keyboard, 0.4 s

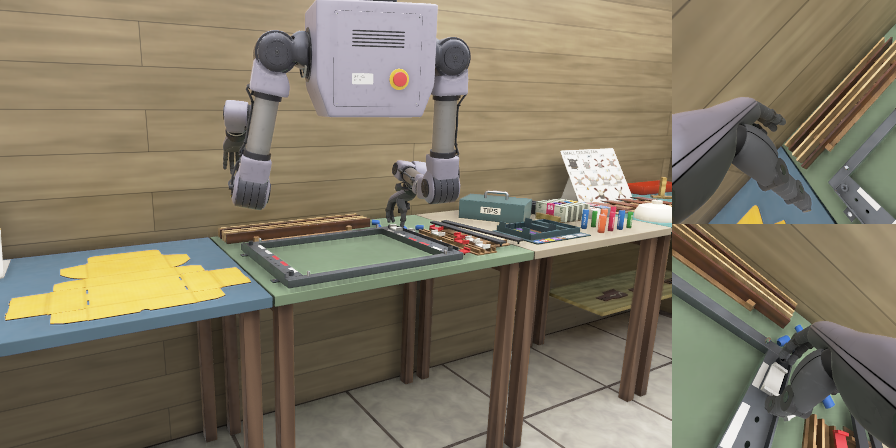R 227 402 1822, -2 100 2, -45 -3 89, 59, tips 15 11 124, 24 84 126, 5 84 125, -11 40 61, -27 38 55. L -307 206 1641, 0 100 0, 21 0 -98, 96, tips 15 12 123, 26 -105 124, 5 -106 125, -16 -106 122, -40 -102 103. Base. Camera 462, 0 22 98, 100 0 0

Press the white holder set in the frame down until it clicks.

R> d10 f8 s23 k4 e1 l3 x6 thumb 0 1 0 index 0 -4 0 middle 0 -3 0 ring 0 0 2 little 0 0 2
